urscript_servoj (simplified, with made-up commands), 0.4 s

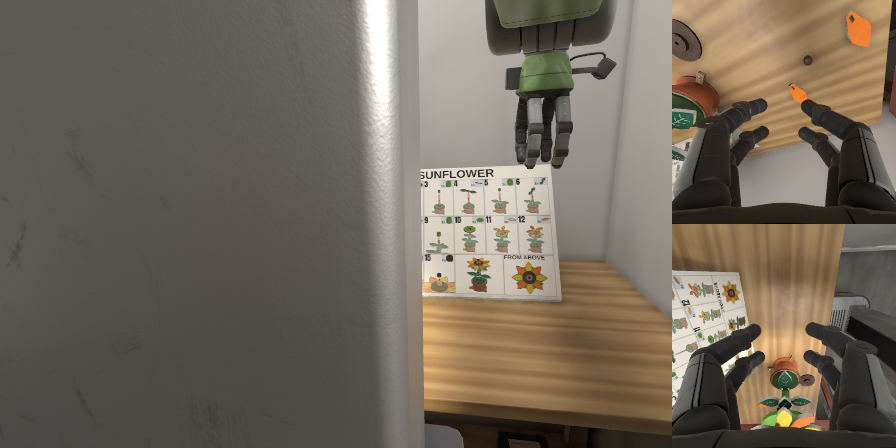R joints 13 -24 95 40 122 146 -71, 472 -287 319, 0 0 -100, -100 1 0, 49, tips 18 -33 147, 18 32 147, -18 32 146, -18 -32 147. L joints 23 -17 66 54 50 -115 -101, 510 325 212, 22 -13 -97, 47 89 -1, 37, tips 19 26 147, 18 -27 147, -18 -26 147, -18 26 147. Torso joints 819. Base. Camera -217 -128 402, 94 24 -26, 23 -97 -7
right: servoj([0.2295, -0.4144, 1.6653, 0.6978, 2.1318, 2.5396, -1.2337])
right: rq_move(156)
right: set_thumb([0.018, -0.033, 0.147])
right: set_index([0.018, 0.032, 0.147])
right: set_middle([-0.018, 0.032, 0.146])
right: set_ring([-0.018, -0.032, 0.147])
left: servoj([0.4032, -0.3033, 1.1566, 0.9489, 0.8755, -2.0135, -1.7563])
left: rq_move(181)
left: set_thumb([0.019, 0.026, 0.147])
left: set_index([0.018, -0.027, 0.147])
left: set_middle([-0.018, -0.026, 0.147])
left: set_ring([-0.018, 0.026, 0.147])
set_torso([0.819])
set_base([0.000, 0.000, 0.0000])

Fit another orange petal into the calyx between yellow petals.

right: set_index([0.018, 0.033, 0.147])
left: servoj([0.5227, -0.1701, 0.9360, 0.8778, 0.6880, -1.6640, -1.7132])
left: rq_move(180)
set_base([0.000, 0.000, 0.0002])
